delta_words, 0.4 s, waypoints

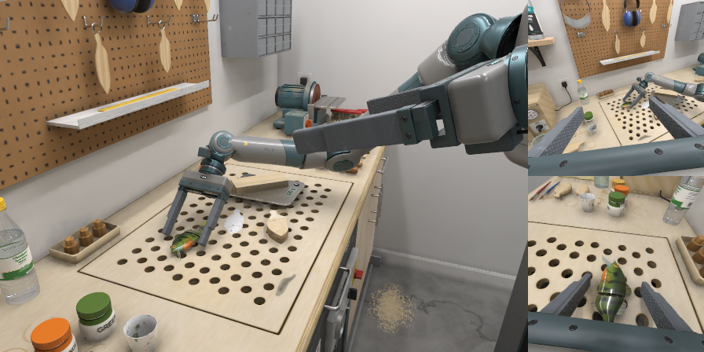R -198 506 815, -32 66 -68, -90 0 43, 98. L 90 112 410, -65 34 68, 70 -7 71, 128. Camera 526, 0 39 92, 100 1 0

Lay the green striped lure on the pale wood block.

R right 0 tipaway 0 close 40 L right 0 tipaway 0
